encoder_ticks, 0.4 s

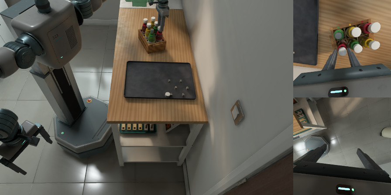R joints 6 102 5 113 105 -95 24, 414 -550 1151, 0 0 -100, 0 -100 0, 128. L joints 92 89 -88 106 -89 94 -118, 442 600 1046, 0 0 -100, -71 71 0, 43. Torso joints 762. Base. Camera 903 -629 1941, -24 54 -80, 89 45 4
2112,3209,2106,3337,3248,968,2320,128,3094,3062,1052,3256,1038,3118,706,43,762,0,0,2048

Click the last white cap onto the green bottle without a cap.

2112,3209,2106,3337,3247,967,2320,128,3107,3059,1067,3254,1046,3147,708,43,762,0,0,2048
